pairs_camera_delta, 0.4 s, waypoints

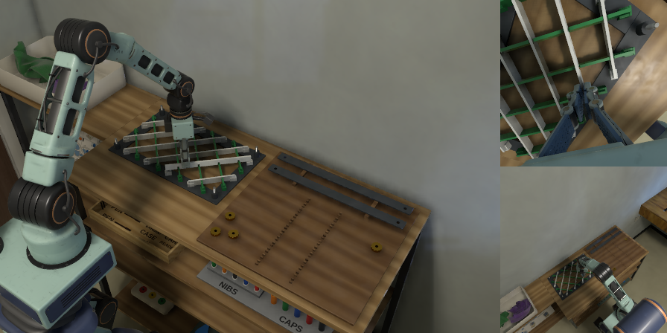R -201 -19 1641, -2 74 67, 18 66 -72, 4. Base. Camera 1147, 0 -74 -67

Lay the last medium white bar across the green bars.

position x=+2 y=+4 z=+4 rotation rx=-0.1 ry=-0.6 rz=+0.7 grip=-4
